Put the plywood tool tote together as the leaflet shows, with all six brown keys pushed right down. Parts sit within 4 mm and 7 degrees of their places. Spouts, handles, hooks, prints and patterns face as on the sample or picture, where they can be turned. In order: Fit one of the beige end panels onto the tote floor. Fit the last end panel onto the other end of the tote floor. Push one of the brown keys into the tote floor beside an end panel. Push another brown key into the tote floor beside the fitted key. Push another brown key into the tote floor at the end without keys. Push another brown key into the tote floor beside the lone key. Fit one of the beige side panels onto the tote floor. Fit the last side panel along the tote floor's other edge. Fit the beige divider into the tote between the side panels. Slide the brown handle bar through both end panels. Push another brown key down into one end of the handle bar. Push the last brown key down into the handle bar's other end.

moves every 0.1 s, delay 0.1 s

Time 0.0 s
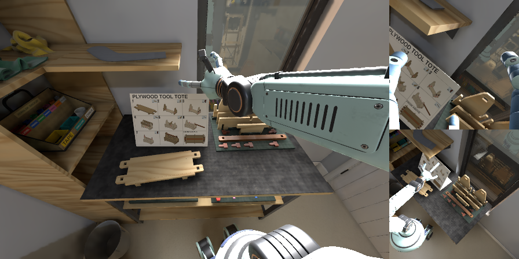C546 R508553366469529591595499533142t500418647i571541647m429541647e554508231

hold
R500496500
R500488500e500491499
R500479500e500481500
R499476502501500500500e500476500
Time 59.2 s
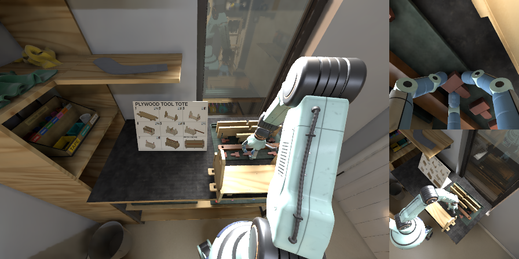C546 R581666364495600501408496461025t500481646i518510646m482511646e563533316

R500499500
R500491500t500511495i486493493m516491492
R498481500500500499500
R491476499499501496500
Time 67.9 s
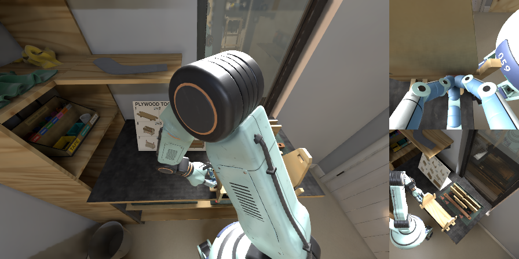C546 R520648315568574502465534413000t500494647i507504647m493504647e508524292

Rt500505498
R500500500500500500500m506497497
hold
R500501500i494497497
R501507500
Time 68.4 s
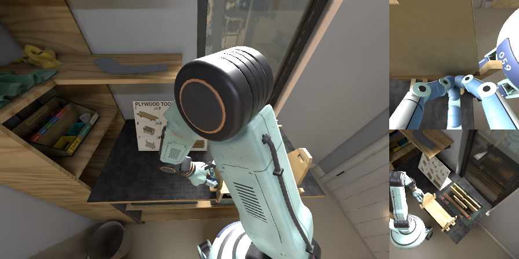C546 R520649315567575502465534413000t500494647i506505647m493505647e509524291

R501513501499500500500
R501517501i494498497
R501520501t500515491i480491487m518489488
R501519500t500526482i468485474m529483474
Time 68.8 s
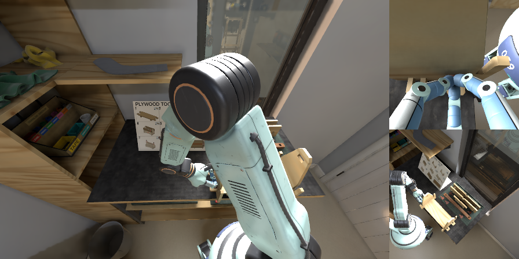C546 R521654315567574501465533412000t500493647i508502647m495504647e506527295

R501518500t500531476i463482465m534480465
R500516500t500530478i464481466m533479467
R501518500t500527482i468483472m529482473
R501515501t500523486i472486478m525484479
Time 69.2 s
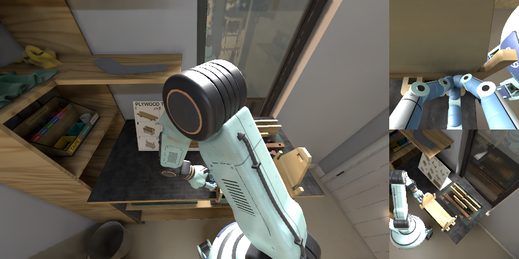C546 R520656316568573502465535413000t500494646i506501646m496503646e503530297

R501511502t500520489i476489483m521487484
R502507502t500516492i481492488m516490488
R502505502t500512495i486494493m511493493
R501504502i486494492
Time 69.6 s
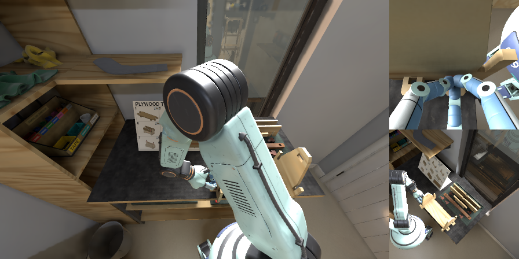C546 R521656315568574502465534413000t500494647i507502647m495504646e504529296

Rt500512494i485493491m512491492
Rt500513493i484492489m514490490
Rt500514493i482491489
R500504501
R497497501t500505496i490496493m507494494
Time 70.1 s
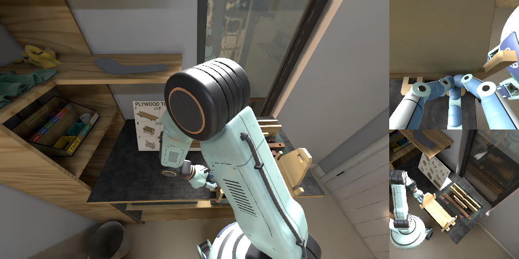C546 R521655315567574501465534413000t500494647i507503647m495505647e505529296

R493489502t500489499i506505498m492503499
R487481505500502502500t500482500i517511500m482509500
R483478509501504503500t500482500i517511501m482510501
R484477523502508506500t500487500
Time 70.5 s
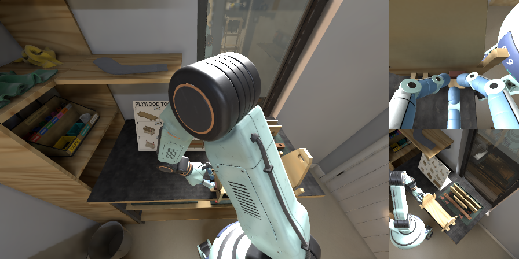C546 R516648317565576500461533414027t500478647i519511647m482511646e508525292

R488478537503512509500
R495480546503514511500m497501500
R500482550503513511500
R506484550503513511500
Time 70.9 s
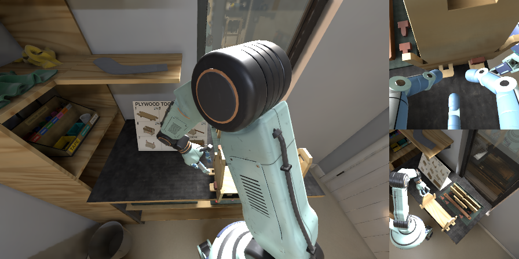C546 R512640336552585492441529425040t500472646i524514647m476514647e517522295

R512486549503513512500
R522489546503513513500
R531493540504512513500
R540499530504510513500
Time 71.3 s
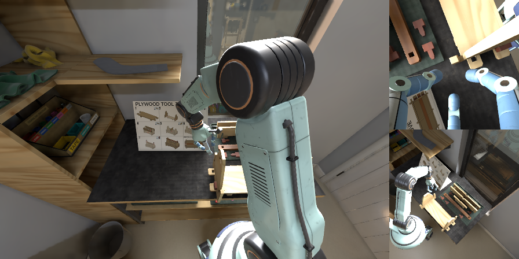C546 R520635355533594487423519439041t500472646i525514647m475514647e527522300

R548503522504509513500
R552508513505508512500
R553512508506507512500
R553517505506507512500
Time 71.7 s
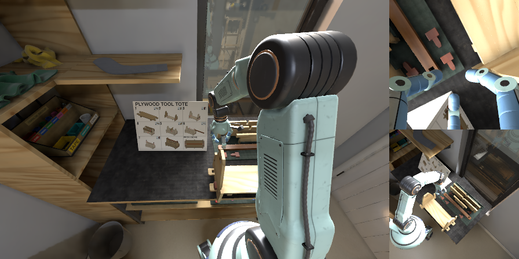C546 R542638362512599491414506450041t500472646i525514647m475514647e540521302

R549521503506507511500
R543524502506507509500
R535526501506506508500
R519524500504503505500
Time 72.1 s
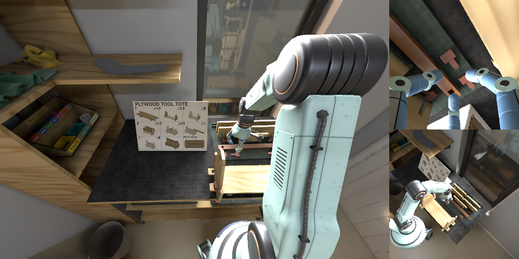C546 R560648364497600499409497459041t500472646i525514647m475514647e550523305

R508520500
R500511500
hold
hold
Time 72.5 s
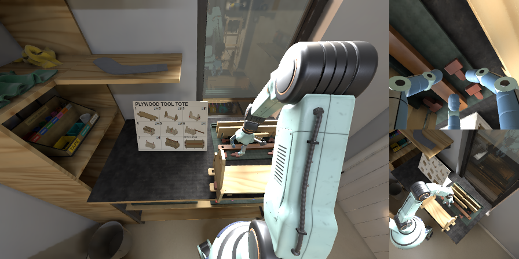C546 R562654364495600501409496460041t500472646i525514647m475514647e552525308

hold
R501510499500502500500
R502520499
R501522499500502499500
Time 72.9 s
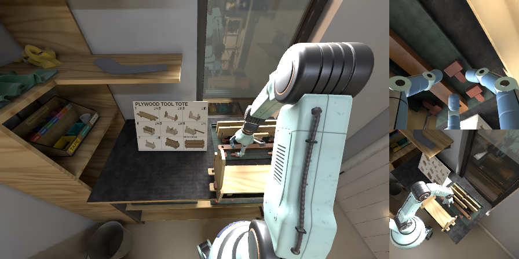C546 R562658363495600501408496461041t500472646i525514647m475514647e553527311

R501518500
R500515500500500500500
R500513499
R500508500
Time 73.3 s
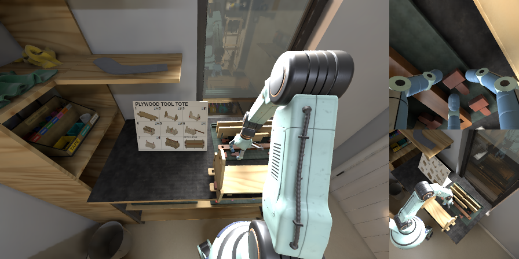C546 R563665363496600501408496462041t500472646i525514647m475514647e554531315

hold
hold
hold
Rt500504500i495497500m505498500
hold
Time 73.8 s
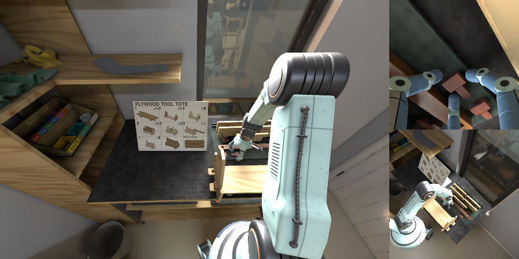C546 R562665363496600501408496462039t500473646i524513647m476514647e554531315

Rt500504500i495497500m505497500
Rt500504500i495497499m504497500
Rt500504501i495497500m504497500
Rt500504501i499500500m501500500
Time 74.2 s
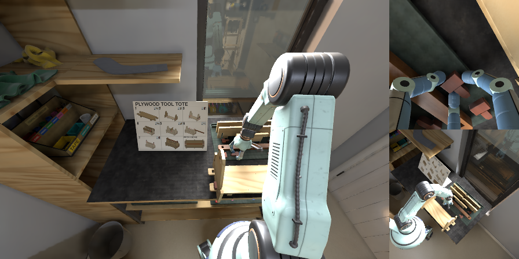C546 R563665363496600501408496462028t500478647i519510647m480511647e554531315

Rt500503500
Rt500505497i492496496m508496496
Rt500509495i485492493m515491493
Rt500512494i481489490m519489490
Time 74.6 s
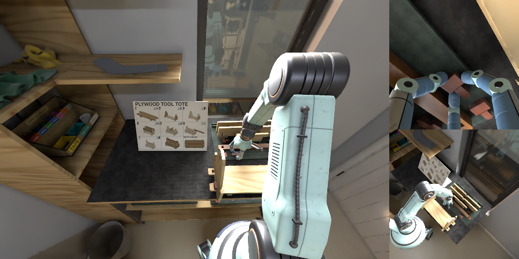C546 R563665363496600501408496462024t500480646i518510647m481510646e554531315

R500495500m518490491
R499485500i483491491
R495477500498500497500i483492491
R489473500495500494500
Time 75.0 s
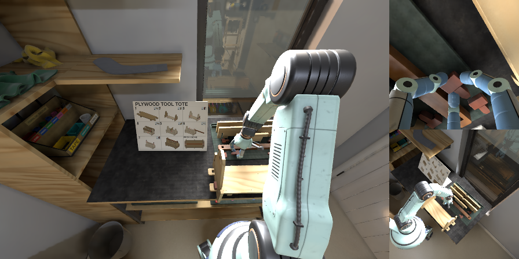C546 R562660363497600500408497462023t500481646i517509646m482510646e552528312

R480472500493500490500
R470471500491499486500
R465472499491499484500
R463474499492500482500
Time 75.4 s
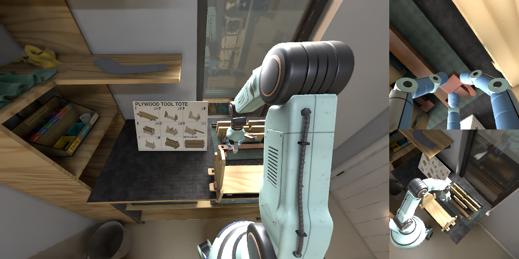C546 R551647362516598488409510461023t500481646i517509646m482510646e542525308

R464477498494500482500
R465479497495500481500
R466483496496500481500
R466487495498500481500
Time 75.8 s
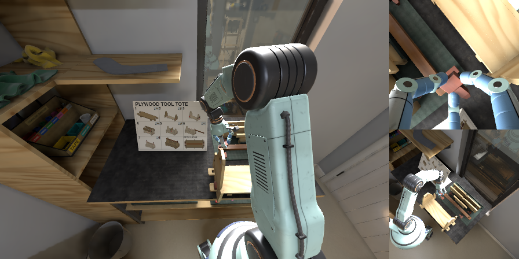C546 R536638361543588481415533459023t500481646i517509646m482510646e529528309

R468491493499499481500
R470496490500499482500
R472501488500499481500
R475506486501499481500
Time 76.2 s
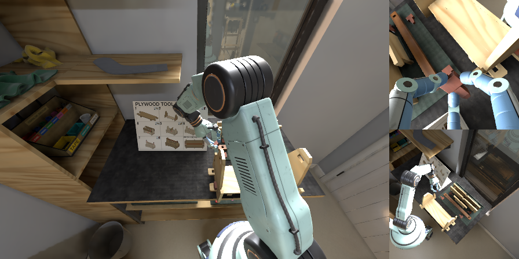C546 R523635357566573481428555458023t500481646i517509646m482510646e515534311

R478510483502498481500
R482513481503497481500i482493491
R485515480504497482500
R488517480505497482500
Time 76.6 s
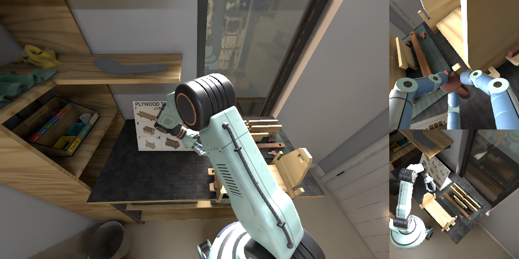C546 R516640349584552487448575459023t500481646i517509646m482510646e502544312

R491517480505497482500
R493517480505497482500
R496516482506496483500
R498515483507496483500t500509496i485493493m515493493
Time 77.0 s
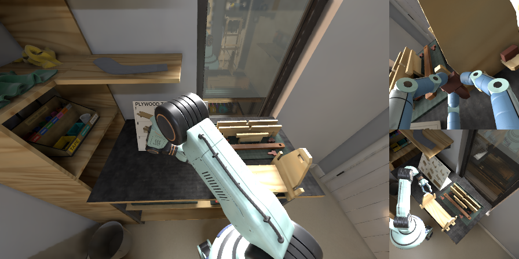C546 R513646341596528495472589464023t500481646i517509646m482510646e490556312

R501514485507496483500t500507497i487495494m513495495
R504512487506497485500
R509509490504498489500m513494494
R514505495502498493500
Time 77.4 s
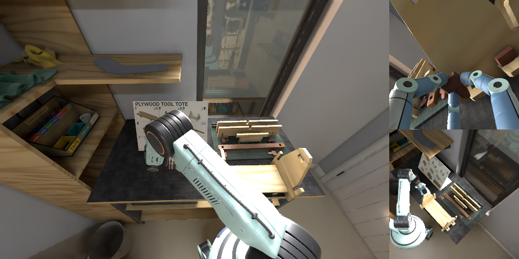C546 R515650336600507501494596471024t500481646i517509646m481510647e483568312

R513503498501499497500
hold
R501500500
hold
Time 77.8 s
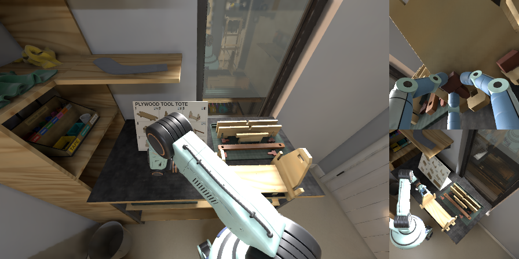C546 R518651335600504502497596472024t500481646i517509646m481510647e483569313

hold
R504503498502500498500
R507505496504500497500
R507507496503500497500
R506507497502500498500
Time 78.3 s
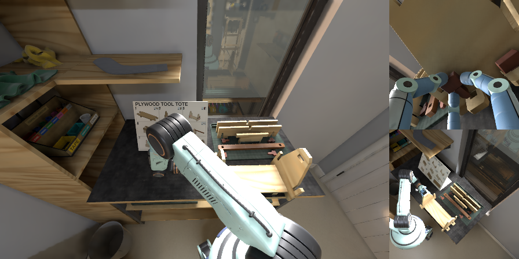C546 R520652334600501502500597475024t500481646i517509646m481510647e482572314

R504507499
R501506500
R500506500
R500505500
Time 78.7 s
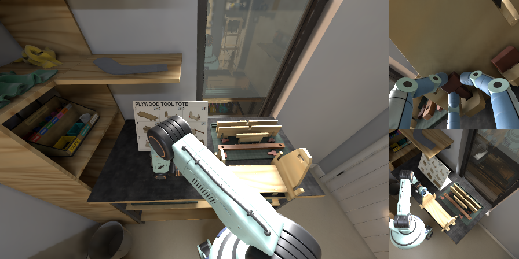C546 R521655334600499502501597477024t500481646i517509646m481510647e482574315

R500503500
Rt500510496i486497494m515494493
Rt500512495i484496493m517494492
Rt500513494i483495492m519493491
Rt500510496i487496494m514495493
Rt500503499i496499498m505498498
Rt500499500i501501500m499501500
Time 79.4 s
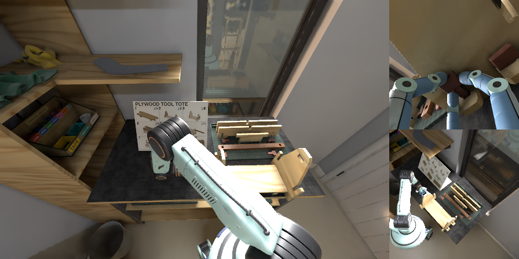C546 R521656334600499502501597477024t500479646i517508646m481509647e482575315

Rt500497500i503502500m497502500
Rt500496500i504503500m496503500
Rt500494500i506505500m495505500
Rt500494500
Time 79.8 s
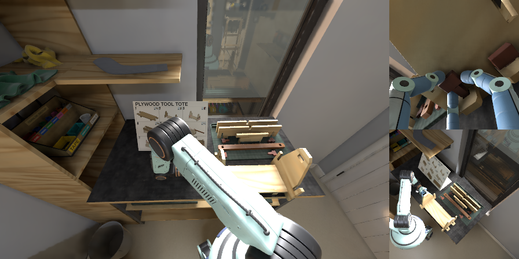C546 R521656334600499502501597477032t500475647i520510646m478511647e482575315

Rt500498500m498502500
Rt500501500m500501500
Ri500501500
R499500500
R495499500
